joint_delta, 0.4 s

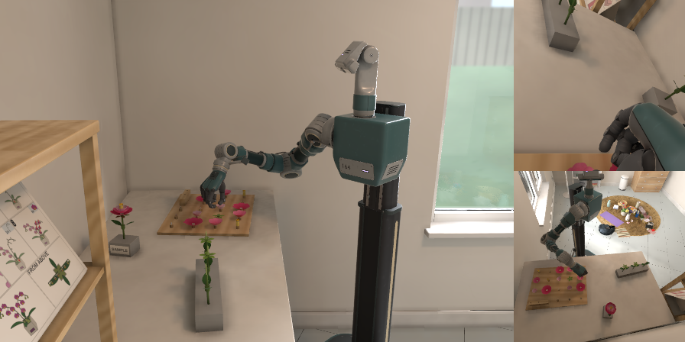R joints -32 45 49 116 76 -77 -22, 340 -438 102, -1 7 -100, 97 24 1, 11, tips 17 29 106, 18 65 108, 7 44 74, -10 40 66, -21 39 59. Torso joints 698. Base. Camera 1376 856 727, -67 -69 -28, -72 69 0

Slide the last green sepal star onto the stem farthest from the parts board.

R447443589414542485343501t500499500i500500500m500500500r499500500l500500500 B500500500
